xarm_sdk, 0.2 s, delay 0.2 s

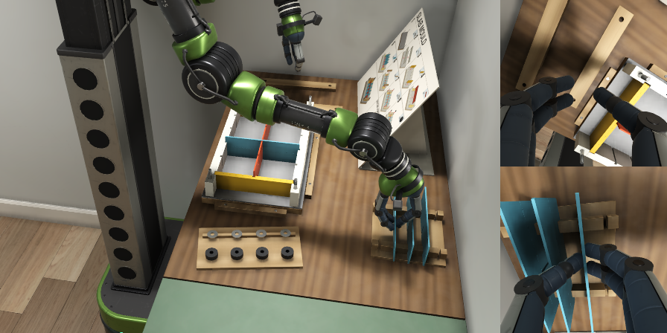R 653 -327 926, 6 -1 -100, -100 2 -6, 0, tips 0 -6 145, 12 8 146, -12 8 146. L 370 176 1009, 11 10 -99, 42 -91 -4, 22, tips 0 20 145, 12 -19 146, -12 -19 146. Base. Camera 496 -1257 1833, -14 75 -64, 98 17 0
right.set_servo_cartesian([652.7, -326.7, 926.0, -176.4, -0.5, -91.2])
right.set_gripper_position(0)
right.move_thumb(0.0, -6.2, 144.5)
right.move_index(11.5, 7.8, 146.1)
right.move_middle(-11.5, 8.0, 145.7)
left.set_servo_cartesian([370.5, 176.4, 1009.4, -177.6, -8.0, 24.6])
left.set_gripper_position(146)
left.move_thumb(0.0, 19.9, 144.9)
left.move_index(11.5, -18.9, 146.4)
left.move_middle(-11.5, -18.8, 146.4)
base.move(0.0, 0.0, 0.0)

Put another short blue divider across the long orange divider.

right.set_servo_cartesian([651.7, -324.8, 950.6, -176.4, -0.4, -90.0])
right.set_gripper_position(3)
right.move_thumb(0.0, 17.4, 130.0)
right.move_index(11.5, -12.1, 135.6)
right.move_middle(-11.5, -11.7, 136.3)
left.set_servo_cartesian([370.6, 176.5, 1009.5, -177.6, -8.0, 24.6])
left.set_gripper_position(148)
left.move_thumb(0.0, 19.6, 145.0)
left.move_index(11.5, -19.2, 146.5)
left.move_middle(-11.5, -19.1, 146.5)
